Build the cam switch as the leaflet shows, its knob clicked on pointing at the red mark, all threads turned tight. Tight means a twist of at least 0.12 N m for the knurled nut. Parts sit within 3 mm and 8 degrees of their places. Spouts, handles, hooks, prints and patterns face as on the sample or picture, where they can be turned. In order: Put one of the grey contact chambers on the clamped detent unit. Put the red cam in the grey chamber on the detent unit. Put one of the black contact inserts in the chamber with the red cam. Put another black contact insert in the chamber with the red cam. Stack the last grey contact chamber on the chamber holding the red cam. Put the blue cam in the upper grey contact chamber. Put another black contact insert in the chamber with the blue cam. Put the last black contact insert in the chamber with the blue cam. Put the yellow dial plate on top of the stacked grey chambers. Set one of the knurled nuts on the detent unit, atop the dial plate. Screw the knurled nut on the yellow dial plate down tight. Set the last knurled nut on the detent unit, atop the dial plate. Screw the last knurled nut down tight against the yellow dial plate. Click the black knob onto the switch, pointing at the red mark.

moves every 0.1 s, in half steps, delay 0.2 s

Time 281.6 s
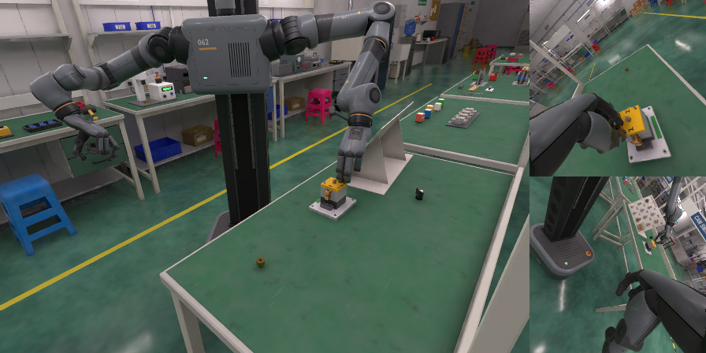C527 R367585451487596477599515507036t517510614i527582615m506544574r487540567e344537544 L552598435500600500541500591007t522454622i526430625m506433624r486457556e594501526

Lt500501500i500499500m500499500
L501496503t500501500i500499500e499506504
Lt500502500i500499500m500498500e499508504
Lt500502500i500500499
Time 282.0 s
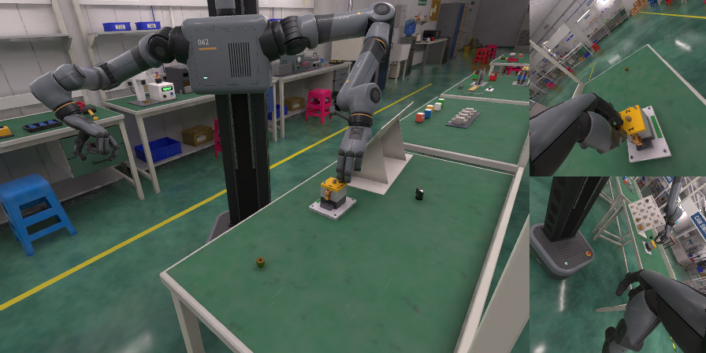C527 R367585451487596477599515507036t517510614i527582615m506544574r487540567e344537544 L553597435500600501541499591010t522456622i526427625m506431624r486457556e594502526

Lt500504500i500498500m500497500
Lt500503500i500498499m500497499
L498496499
L495480494496500499500t498511501i500500499m500497499r500502504e499510512
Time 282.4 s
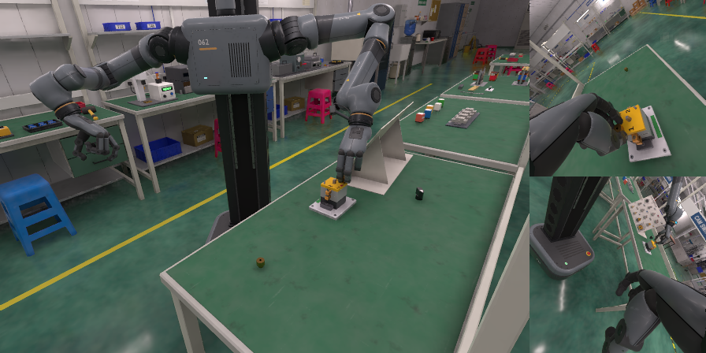C527 R367585451487596477599515507036t517510614i527582615m506544574r487540567e344537544 L552597435500600501542499591016t522459622i526425625m506428625r486457556e594503527

L486468485491500499500t496513501i500502500m500498500r500503506e502526526
L468480469482498498500t496513501i500504500m500500501r500502507e504562515
L449500451473496496500t497508501i500505501m500503501r500501506
L433510438470496499500i500505500m500504500r500500505
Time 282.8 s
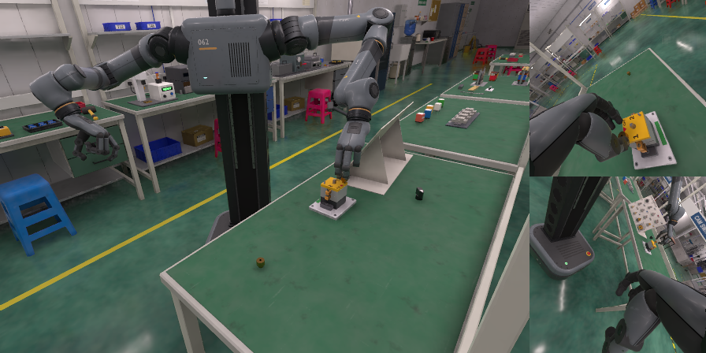C527 R367585451487596477599515507036t517510614i527582615m506544574r487540567e344537544 L551593434501600497542502591026t521467623i526425624m506425624r487459559e594505530

L427514433468496500500t499502500m500505500
L425512432474496502500
L425510430483496503500
L426508428488496507500t499500500
